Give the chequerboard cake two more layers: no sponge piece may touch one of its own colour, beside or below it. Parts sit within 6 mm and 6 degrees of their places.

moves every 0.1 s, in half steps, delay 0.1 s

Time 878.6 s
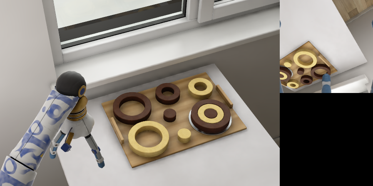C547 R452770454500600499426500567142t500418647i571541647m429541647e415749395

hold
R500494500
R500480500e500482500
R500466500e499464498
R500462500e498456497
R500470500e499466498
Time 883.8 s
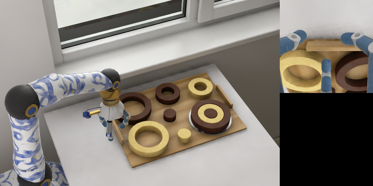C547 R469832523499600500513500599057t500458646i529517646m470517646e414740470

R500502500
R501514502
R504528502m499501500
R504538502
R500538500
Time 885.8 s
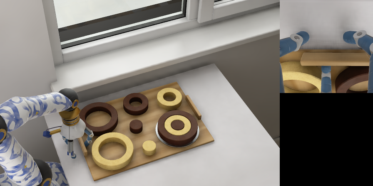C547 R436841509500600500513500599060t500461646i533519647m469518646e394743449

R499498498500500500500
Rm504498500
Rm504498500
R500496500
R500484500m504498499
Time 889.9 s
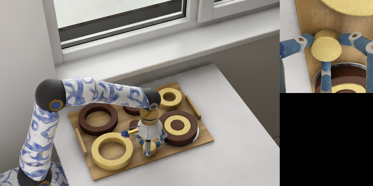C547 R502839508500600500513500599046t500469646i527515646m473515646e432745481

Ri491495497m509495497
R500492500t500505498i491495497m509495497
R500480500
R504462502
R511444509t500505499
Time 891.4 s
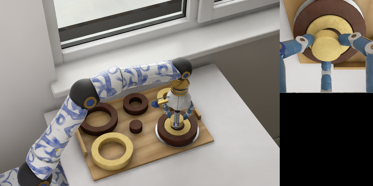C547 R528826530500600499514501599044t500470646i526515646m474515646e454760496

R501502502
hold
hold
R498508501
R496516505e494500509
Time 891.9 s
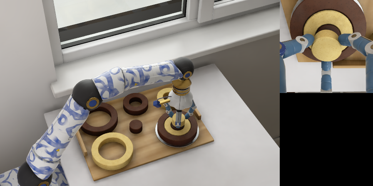C547 R529827531500600500513500599044t500470646i526515646m474515646e455761497

R496520505
R498518501
R499510498
hold
R500500500
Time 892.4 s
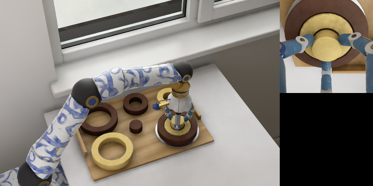C547 R528831532500600500513500599044t500470646i526515646m474515646e455761498

hold
Rt500504499i494498498m506497498
Rt500501500i498499500m502499500
R500498500t500499500i501500500m499500500
Rt500499500i501500500m499501500
R500494500t500498500i502501500m498501500
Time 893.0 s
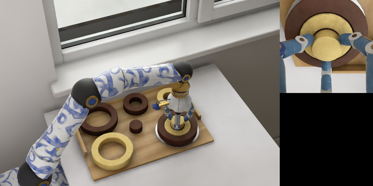C547 R528831532500600500513500599046t500469646i527515647m473515647e454761498

R500484500t500498500m498501500
R497474502t500494500i505503500m495503500
R482466513500494500500t500489500i509506500m490506500
R465468527500488500500t500485500i513508500m487508500
R445486543500488500500t500483500i515509500m485509500
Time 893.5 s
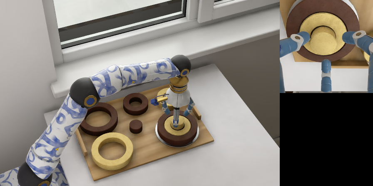C547 R526825534500600500510500599063t500460647i534519647m466519647e453760498

R433508554500488500500t500482500i516509500m484510500
R428518558500486500500t500485500i514508500m486508500
R425518557501486502500
R425518557501486502500
R427518556500488500500
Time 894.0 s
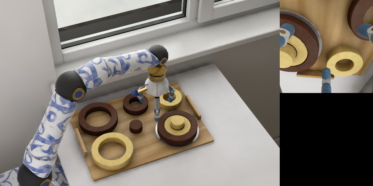C547 R507827549500600500497500600108t500437647i554531647m446531647e443754499

R430518554498488501500
R438514548500488503500
R455510537501492502500
R472506522500496500500
R485504510500498500500
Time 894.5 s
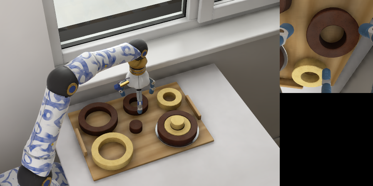C547 R491831561500600500488500599110t500437647i554531647m446531647e436753502

hold
hold
R500512500
R499528498
R499534498
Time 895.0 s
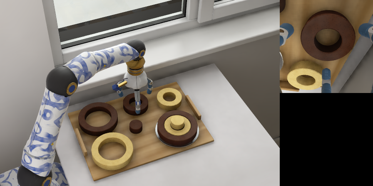C547 R489834562500600500487500599110t500437647i554531647m446531647e436753503

R500530500
R500516500
R500506500
R500500500
hold
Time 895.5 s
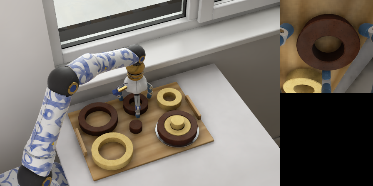C547 R489839562500600500487500599110t500437647i554531647m446531647e436754504

Rt500504500i498499500m502499500
Rt500506500i493496500m507496500
Ri491495500m509495500
Ri496498500m504498500
Ri502501500m500500499
Rt500501500m499501500
Rt500503500
Rt500504500
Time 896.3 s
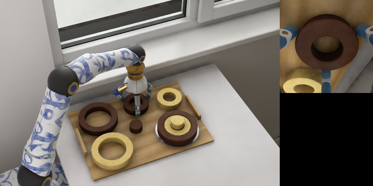C547 R489839562500600500487500599099t500443647i551529647m451528646e436754504

Rt500501500i499500500m502499500
Rt500503500i494497500m507496500
Rt500505500i491495500m509495500
Rm508495500
R500496500t500505500i492496500m508495500
R500484500
R502468499
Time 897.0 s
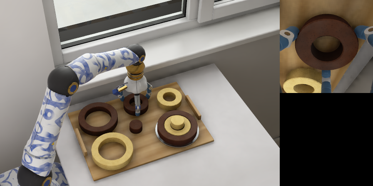C547 R489839562500600500487500599093t500446647i548528647m453527647e436754504

R510450490t500506500
R525438480
R549452461
R568472447e521506492
R577480439
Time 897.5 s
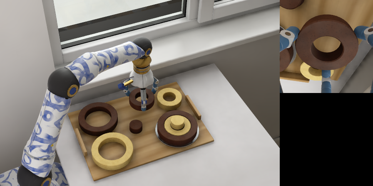C547 R497826556500600500487500599093t500446647i548528647m453527647e437753501

R577480439
R580478437
R579482438
R572488442
R565496447
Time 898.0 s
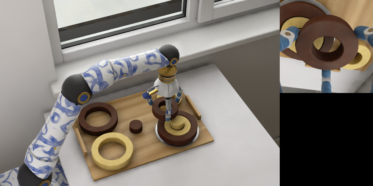C547 R519821539499600500487500599092t500446647i548528647m453527647e448756498

R550504460i494495500
R533506474
R515502490
hold
R500500500
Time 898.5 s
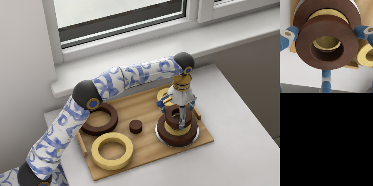C547 R529821531500600500487500599092t500446647i548527647m454527647e455761496

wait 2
R498504501t500504500i495497500m505497500
R497510502t500503500i496498500m504497500
R497516502
R498520501i497498500m503497500
R500524500t500503500
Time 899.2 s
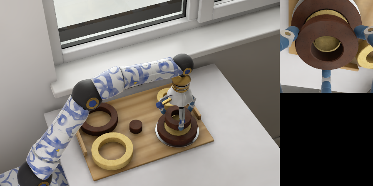C547 R528824532500600500487500599093t500446647i548527647m453526647e455760496

R500524500
R499522498m503498500
R499520498
R500512500
hold
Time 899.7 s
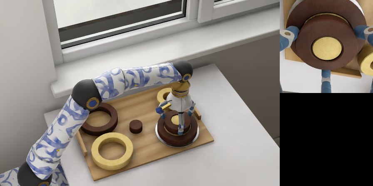C547 R528830531500600500487500599093t500446647i548527647m453526647e455760497

Ri498498500
hold
Rt500502500m502498500
Rt500493500i505503500m495503500
Rt500475497i522513497m477513497
Rt500457488i532519492m465521492
Rt500458483i540524482m460524483
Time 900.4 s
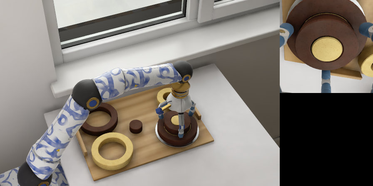C547 R528831532500600500487500599124t500429646i561534646m440534647e455761497

Rt500471484m474516485
Rm485509488
hold
Rt500494494i502501498
Rt500498497
